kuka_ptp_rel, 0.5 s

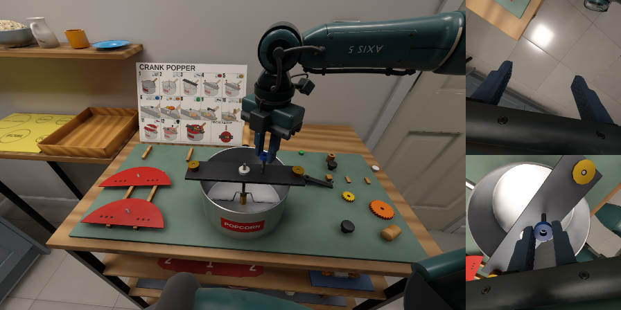R joints 118 42 -107 110 -69 86 121, 413 -163 1039, -1 0 -100, -84 -55 1, 23. L joints 138 77 -126 117 -76 95 -48, 364 360 1032, 0 -1 -100, -100 -8 0, 78. Torso joints 376. Base. Head -13 41. Camera 112 -19 1313, 74 -17 -65, -23 -97 0

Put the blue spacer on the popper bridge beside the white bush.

R: PTP_REL {A1 -0.84, A2 0.13, A3 -0.44, A4 0.38, A5 -0.95, A6 -0.83, A7 0.16}
R: GRIP(0.0)
